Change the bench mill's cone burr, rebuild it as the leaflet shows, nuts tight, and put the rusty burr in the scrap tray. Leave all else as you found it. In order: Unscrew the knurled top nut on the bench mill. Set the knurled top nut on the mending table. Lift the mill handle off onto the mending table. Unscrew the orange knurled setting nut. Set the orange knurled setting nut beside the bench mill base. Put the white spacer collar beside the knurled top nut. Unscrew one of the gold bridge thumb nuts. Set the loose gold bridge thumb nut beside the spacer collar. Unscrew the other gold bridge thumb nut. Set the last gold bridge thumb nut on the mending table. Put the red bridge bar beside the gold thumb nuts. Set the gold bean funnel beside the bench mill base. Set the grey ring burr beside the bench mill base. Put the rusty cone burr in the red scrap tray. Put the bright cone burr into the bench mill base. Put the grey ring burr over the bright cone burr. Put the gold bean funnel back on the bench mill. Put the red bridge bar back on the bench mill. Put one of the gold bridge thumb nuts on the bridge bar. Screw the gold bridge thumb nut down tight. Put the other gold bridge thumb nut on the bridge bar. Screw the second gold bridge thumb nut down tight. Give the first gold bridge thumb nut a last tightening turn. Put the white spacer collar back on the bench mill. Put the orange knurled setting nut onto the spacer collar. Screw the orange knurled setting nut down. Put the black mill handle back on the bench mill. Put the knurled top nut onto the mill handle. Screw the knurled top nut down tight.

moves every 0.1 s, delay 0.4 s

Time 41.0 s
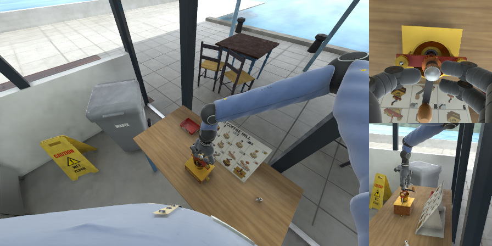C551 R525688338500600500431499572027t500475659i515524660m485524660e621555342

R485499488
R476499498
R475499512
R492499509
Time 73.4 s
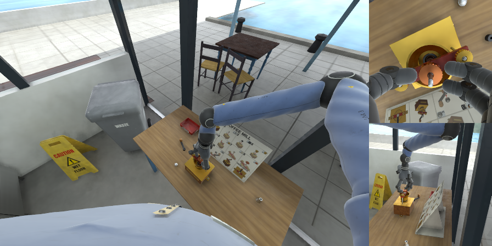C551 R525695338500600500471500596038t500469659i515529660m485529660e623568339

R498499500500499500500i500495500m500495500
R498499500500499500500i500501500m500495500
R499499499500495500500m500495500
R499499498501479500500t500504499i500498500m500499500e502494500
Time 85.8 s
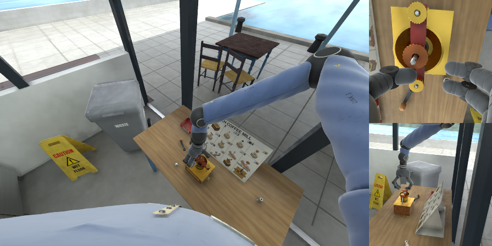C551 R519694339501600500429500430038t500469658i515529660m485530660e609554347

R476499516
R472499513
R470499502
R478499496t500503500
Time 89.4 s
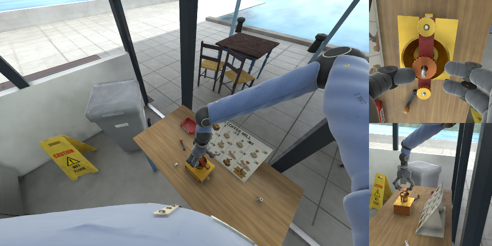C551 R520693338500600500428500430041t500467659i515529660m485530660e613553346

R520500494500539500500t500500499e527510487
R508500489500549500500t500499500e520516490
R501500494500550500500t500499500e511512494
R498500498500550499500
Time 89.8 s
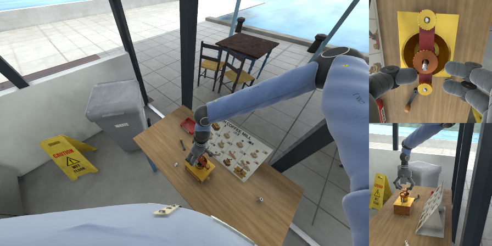C551 R522693341500600500425500433037t500470659i515529660m485530660e613554346

R498499499499550499500
R499498499499550500500
R500499499500549500500e509512494
R500500498500549500500
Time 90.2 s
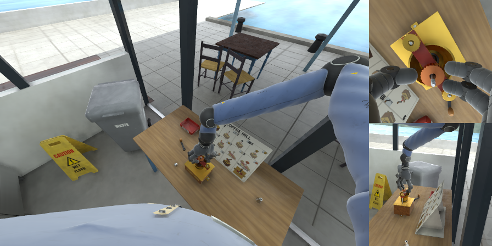C551 R525693338500600500400500496038t500469659i515529660m485530660e619557342

R498499499500541500500
R498500499500522500500e502504498
hold
hold
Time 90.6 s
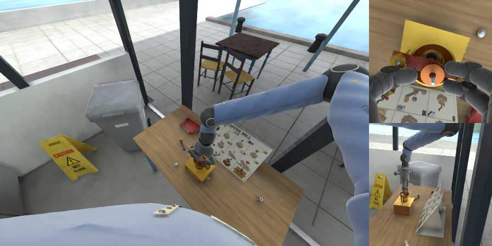C551 R525694338500600500423500563038t500469659i515529660m485530660e622564340

hold
hold
hold
R498499499
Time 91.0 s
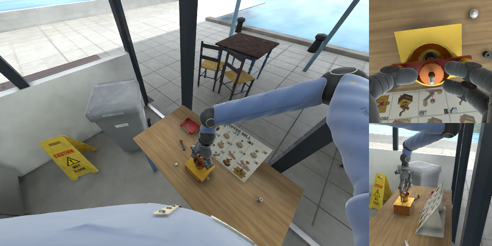C551 R525694338500600500444500583038t500469659i515529660m485530660e623565340

hold
hold
hold
Rt500505500i500495500m500495500
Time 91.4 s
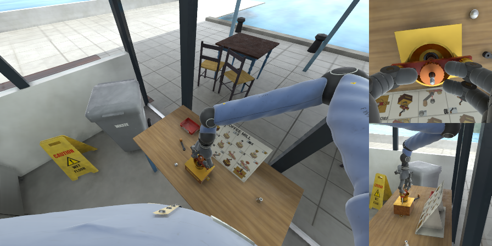C551 R525694338500600500443500582038t500469659i515529660m485530660e623565340

R499499499500499499500
Ri500495500m500495500
R498499500500499500500t500503500i500495500m500495500
R499499500500498500500t500497500i500495500m500495500
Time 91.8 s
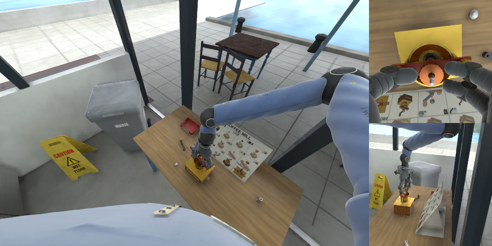C551 R525694338500600500443500582038t500470659i515529660m485530660e623565340

Ri500495500m500495500
R499499499500499500500t500500499i500499499m500500499
R499499499500496500500t500504499i500498499m500499499
R499499498500479500500t500506498i500497498m500498498
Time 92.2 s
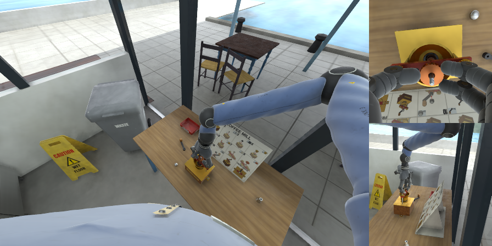C551 R525694338500600500442500582027t500474659i515523660m485523660e622565340

R499499499500461500500i500496498m500497499
R499499499500452500500t500505498i500494497m500496498e497490502
R499498499501451500500i500494498m500496499
R499498499501451500500e497488502
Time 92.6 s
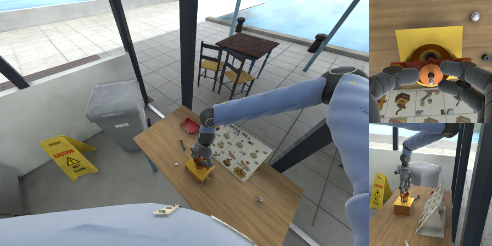C551 R525694338500600500437500578027t500473658i515522661m485522660e623565340

R499498499501450500500
R499499499500450500500e497486503
R499499499500450500500
R499498499501451500500
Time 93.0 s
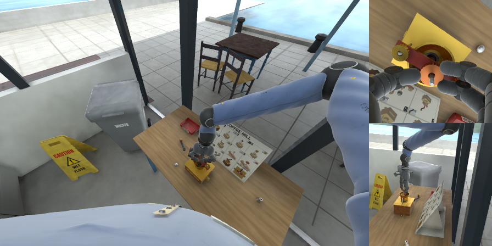C551 R525694338500600500402500521025t500475658i515522660m485521660e621561341

R499499499501451500500e496488503
R499499499501451500500
R499499499501450500500e494487503
R500499499500450500500
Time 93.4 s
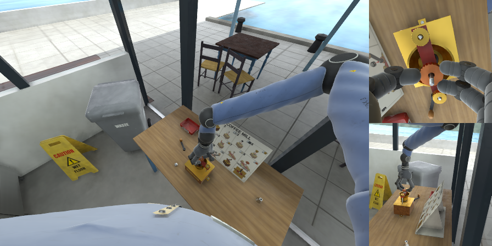C551 R525694338500600500413500450025t500474658i515522660m485521660e618556343

R499498499500451500500e495487502
R500499499501451500500
R500499499501451500500e494487502
R500499499501451500500
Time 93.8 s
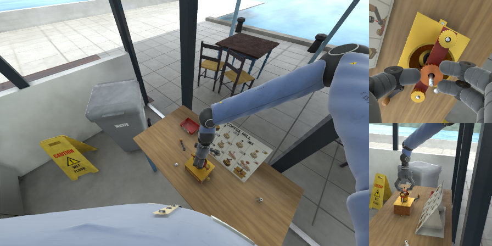C551 R525694338500600500468500405025t500474658i515522660m485521660e615551345

R499499499500451500500e491484503
R499498499500450500500
R499499499501450500500
R499499499501451500500e492487502
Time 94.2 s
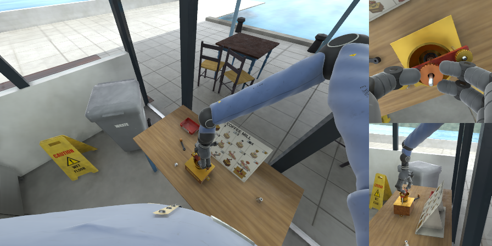C551 R525693338500600500538500407025t500474658i515522660m485521660e612545346

R499498499500451500500
R499499500500449500500
R499499499500453501500
R499496499500472501500
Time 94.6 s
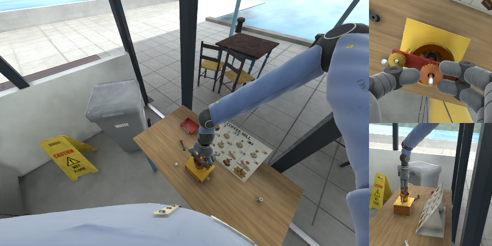C551 R525694338500600500590500456025t500474658i515521660m485521660e607540348

R499494500500490500500e508501497
R499495500e506502498
Re504501499
hold
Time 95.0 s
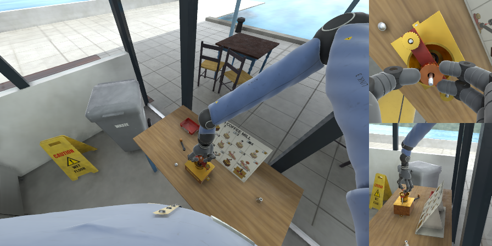C551 R525694338500600500598500522025t500474658i515521660m485521660e603534349

R498499499
hold
hold
R499495499e510505497
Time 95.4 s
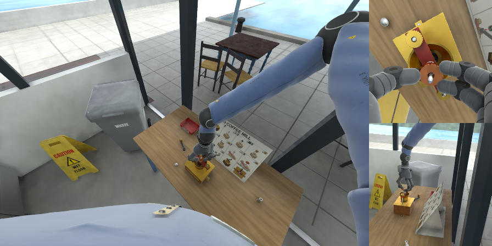C551 R525693338500600500597500525025t500474658i515521660m485521660e603534348

R499489499e519509494
R500480499e518502493
R500472499
R499471497500511500500
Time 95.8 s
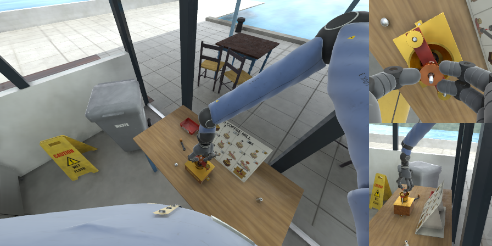C551 R525692338500600500597500525025t500474658i515521660m485521660e603534348

R500478494500528500500
R503484491500540500500e525513490
R506486488499544499500e527520490
R508488485499546499500e523515491
